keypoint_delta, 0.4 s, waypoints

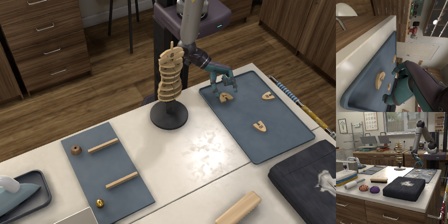R 249 1025 1004, 30 60 -74, 92 1 38, 42, tips 15 7 124, 15 86 125, 6 43 74, -10 40 66, -21 40 59. Base. Camera 1950, 1 75 66, 100 -1 0

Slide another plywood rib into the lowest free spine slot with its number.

R499536499506498497512497505t500499500i500500500m500500500r500500499l500500500
